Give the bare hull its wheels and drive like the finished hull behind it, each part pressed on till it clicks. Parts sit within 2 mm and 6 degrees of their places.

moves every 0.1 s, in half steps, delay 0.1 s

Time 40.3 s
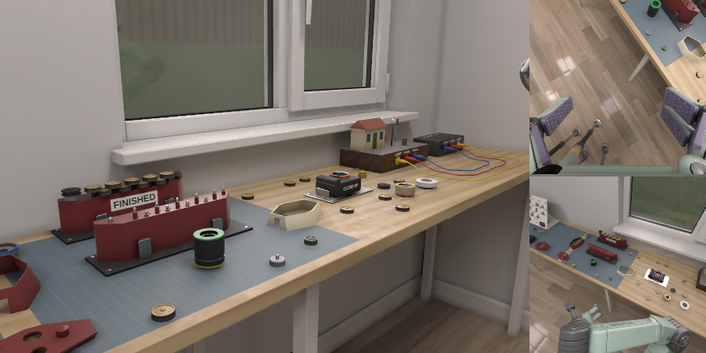C514 R602504400451587496482495598120e646499477

hold
R497506513e515504510
R492514535500500500460e538510526
R488524560501496496460e565516540
R486532581503490490460e573526544
R483540594506486487460e574532542
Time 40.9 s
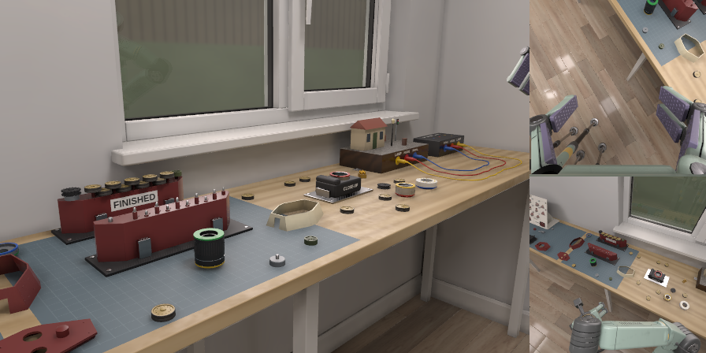C514 R600507409453588495480495598107e653501482

R480540597506484487460e572528535
R480540600507484485460e568520527
R480540600505484484462e562514519
R480542600507484485500e547516515
R480542600507482485500e544508510
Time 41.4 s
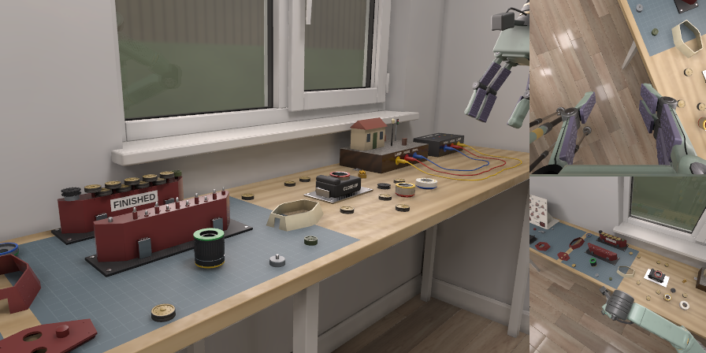C514 R595518434466594493465494594061e671508490

R482540599506484487500e526512509
R482540599506484487500e522506505
R480542600507484485500e514498501
R482540599509484486500
R480540600509484486500e497496497
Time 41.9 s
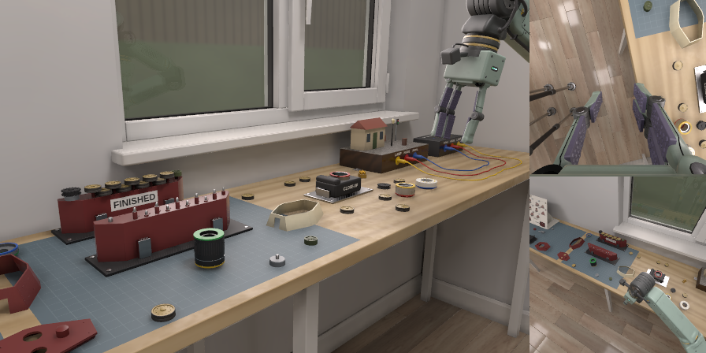C514 R590529461480598494451495587046e678510492

R480540597507484485500e494490495
R480538600507484485500e483496496
R479538599509484486500
R480538592509484486500
R482534583509484486500
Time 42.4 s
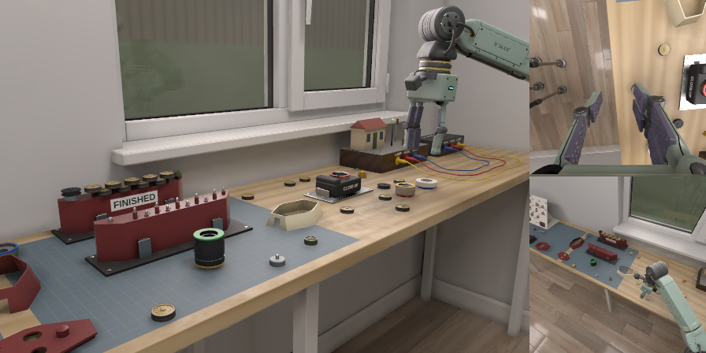C514 R585540487494600497438499578046e674511492

R485526563506488489500e475486490
R490518544504494495500e489480491
R493508525
R497502510
hold
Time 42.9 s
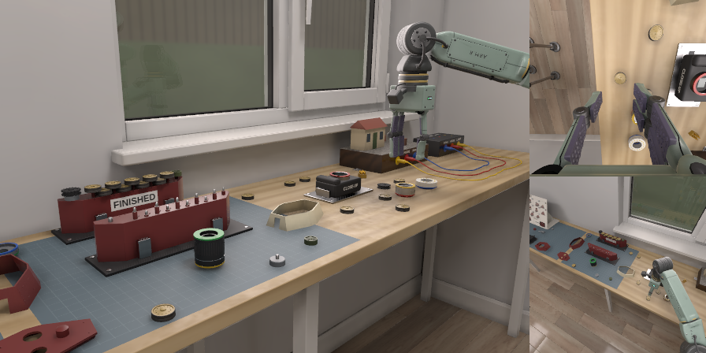C514 R583545500500600499432501574046e669509490

hold
hold
R500504500
R499524504
R497548507
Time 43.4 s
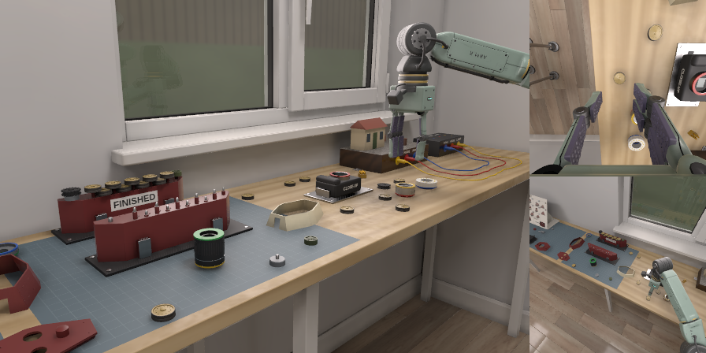C514 R583545500500600500433500574046e669510491

R497576507
R499590504
R502592501
R500582500
R500562500
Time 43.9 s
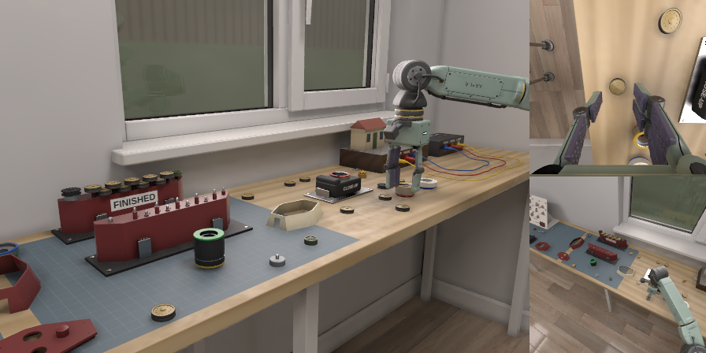C514 R582566501500600500433500574046e671519494

R500542500
R500520500
hold
R500500500
hold
R500500500
R500502500
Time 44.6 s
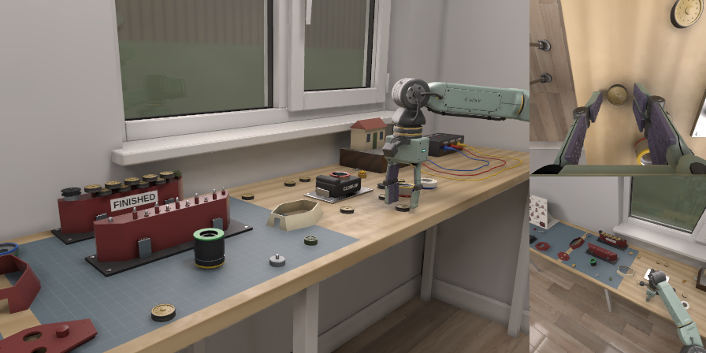C514 R582574501500600500433500574046e672523495

R502504501
R502512501
R500518500500500500460
R500516500500500500460
R500508500500500500460
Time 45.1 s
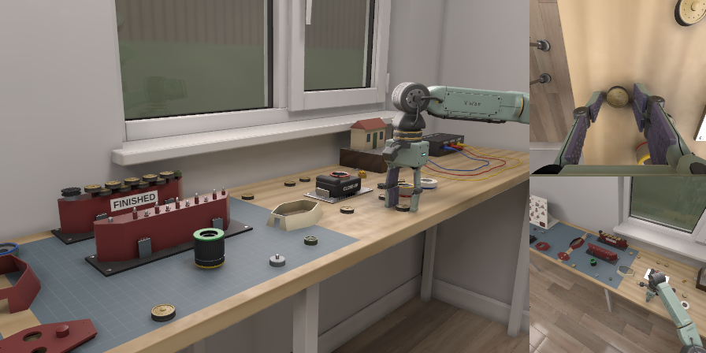C514 R582577501500600500433500574041e672525495

R501504498500500500490
R500504500500500500466
hold
hold
hold
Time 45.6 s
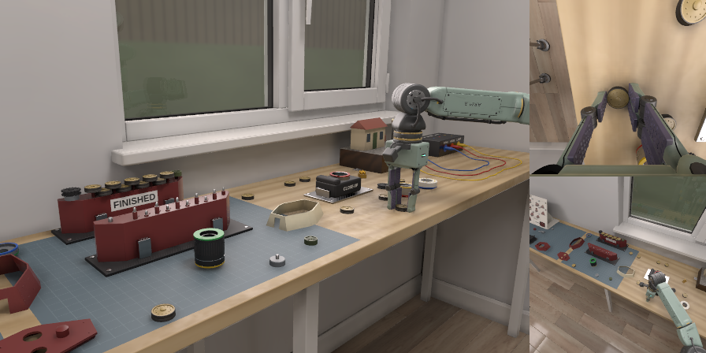C514 R583577501500600500433500574031e672525495

hold
R500488500
R500470500
R500442500
R500422500
